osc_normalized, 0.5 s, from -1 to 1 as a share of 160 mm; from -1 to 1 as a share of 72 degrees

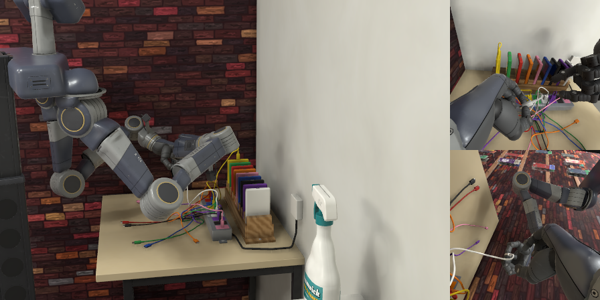R 441 -9 210, 30 82 -50, -90 41 13, 17, tips 15 25 124, 16 70 125, 6 44 74, -10 40 66, -21 39 60. L 447 52 153, -6 -76 -65, -99 11 -4, 0, tips 18 -36 106, 19 -53 108, 7 -45 63, -10 -42 56, -22 -42 51. Base. Camera -228 -1751 739, 41 88 -26, 91 -42 -1

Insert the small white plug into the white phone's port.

[-0.007, 0.152, 0.010, 0.016, -0.061, 0.123, 0.64, 0.000, 0.000, 0.000, 0.000, 0.000, 0.000, 0.000, 0.000, 0.000, 0.000, 0.000, 0.000, 0.000, 0.000, 0.000, 0.001, 0.003, 0.000, 0.000, 0.000, 0.000, 0.99, 0.000, 0.000, 0.000, 0.000, 0.000, 0.000, 0.000, 0.000, 0.000, 0.000, 0.000, 0.000, 0.000, 0.000, 0.000, 0.000, 0.000, 0.000]
